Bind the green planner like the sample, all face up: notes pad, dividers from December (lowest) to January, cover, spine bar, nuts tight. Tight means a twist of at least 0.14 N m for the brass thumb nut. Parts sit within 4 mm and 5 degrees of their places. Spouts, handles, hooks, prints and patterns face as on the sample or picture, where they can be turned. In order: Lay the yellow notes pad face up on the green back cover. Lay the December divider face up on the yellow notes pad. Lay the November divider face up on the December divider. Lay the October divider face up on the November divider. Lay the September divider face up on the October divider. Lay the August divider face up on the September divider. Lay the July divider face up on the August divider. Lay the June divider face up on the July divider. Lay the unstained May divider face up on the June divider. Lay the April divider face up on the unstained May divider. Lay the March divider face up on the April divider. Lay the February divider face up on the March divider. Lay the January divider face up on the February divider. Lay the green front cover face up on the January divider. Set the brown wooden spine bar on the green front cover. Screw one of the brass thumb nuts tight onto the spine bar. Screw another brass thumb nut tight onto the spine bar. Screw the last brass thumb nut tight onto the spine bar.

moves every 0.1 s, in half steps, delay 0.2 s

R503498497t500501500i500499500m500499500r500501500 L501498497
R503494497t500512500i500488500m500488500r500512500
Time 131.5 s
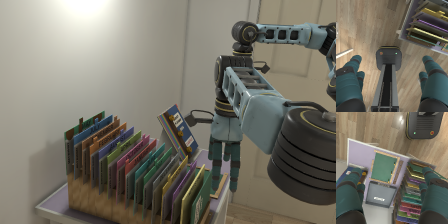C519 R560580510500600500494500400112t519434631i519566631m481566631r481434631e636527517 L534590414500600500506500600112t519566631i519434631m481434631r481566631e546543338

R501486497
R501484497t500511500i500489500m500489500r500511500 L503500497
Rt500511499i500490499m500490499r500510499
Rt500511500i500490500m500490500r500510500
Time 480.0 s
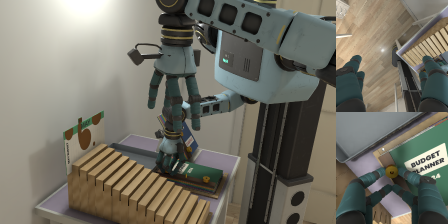C519 R510651517500600500577500564020t519482631i519518631m481507627r481493627e578581549 L504555403500600500461500592112t519566631i519434631m481434631r481566631e569518367

R508498512501412502500t500493500i500507500m500512502r500488502
R508500516501388502500t500496500i500504500m500513503r500487503
R505500521500374500500t500499500m500511503r500489503e447500609
R503500522500368500500m500507502r500493502e431496613
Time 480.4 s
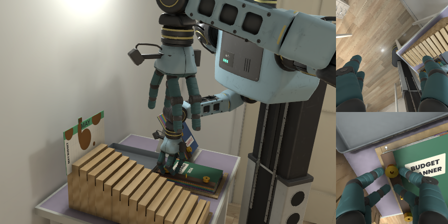C519 R511651517500600500557500582030t519477631i519522631m481512628r481488628e578581553 L504555403500600500461500592112t519566631i519434631m481434631r481566631e569518367

R500500523499368498500m500504501e422492610
R497500522499368498500e414486600
R492500520500368500500r500498500e408482589
R489498517500370500500m500501500e406478577
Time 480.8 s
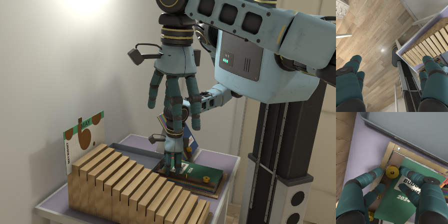C519 R512651521499600500484500599033t519475631i519524631m481523631r481477631e567581571 L504555403500600500461500592112t519566631i519434631m481434631r481566631e569518367

R488498515500386500500e414478562
R491500511499408498500
R494500506499442498500
hold
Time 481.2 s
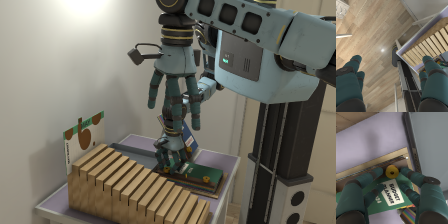C519 R510651524499600501420499560033t519475631i519524631m481524631r481475631e552577585 L504555403500600500461500592112t519566631i519434631m481434631r481566631e569518367

hold
hold
hold
Rt500506500i500494500m500495500r500505500
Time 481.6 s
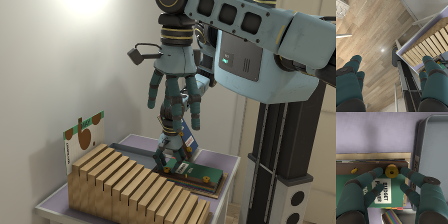C519 R509651524500600500407500537033t519475631i519524631m481524631r481475631e546576588 L504555403500600500461500592112t519566631i519434631m481434631r481566631e569518367

Rt500505500i500497499m500497500r500504500
R503500501500502500500t500506498i500490497m500491498r500509498
Rt500504500i500495500m500496500r500503500
R503500501500502500500t500499501i500500501m500496501r500503501
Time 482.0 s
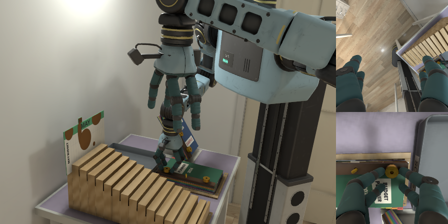C519 R509651524500600500407500538025t519480631i519521631m481521631r481479631e546576588 L504555403500600500461500592112t519566631i519434631m481434631r481566631e569518367

R503498501500506500500t500498501i500502501m500497501r500502501
R504500501500518500500m500496501r500503501
R506500498500534500500t500502499i500497499m500498499r500502499
R508500497500544500500t500511497i500485495m500487495r500512495
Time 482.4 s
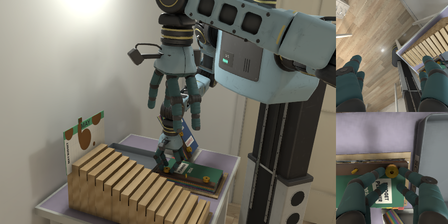C519 R509651524500600500408500540025t519480631i519520631m481516631r481483631e547576588 L504555403500600500461500592112t519566631i519434631m481434631r481566631e569518367

R509498495500548500500t500505500i500495500m500499500r500503500
R507498495501550502500t500501500i500497499m500498500r500502500
R507500495501550502500t500509496i500485494m500490495r500509496
R507500495501550502500t500516492i500474487m500479488r500520489
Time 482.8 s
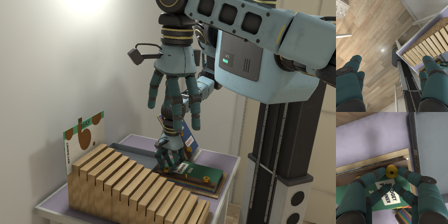C519 R510651524500600500421500562020t518482631i519518631m481510629r481489629e552577585 L504555403500600500460500592112t519566631i519434631m481434631r481566631e569518367

R507500495500548500500r500519490
R507498495500548500500t500516493i500474488m500484491
R505498496498550501500t501517493i500473487m500483491r500517491e531504472
R504498494498550501500i500472486m500482490r500518490
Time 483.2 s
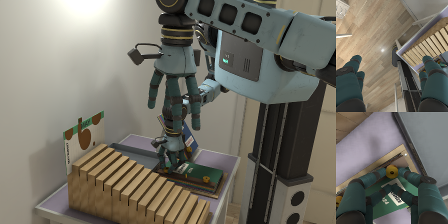C519 R511651523500600500443500582018t518483630i519517630m481504627r481494627e558579580 L504555403500600500460500592112t519566631i519434631m481434631r481566631e569518367

R504498494500548500500
R501500502500496500500
hold
hold
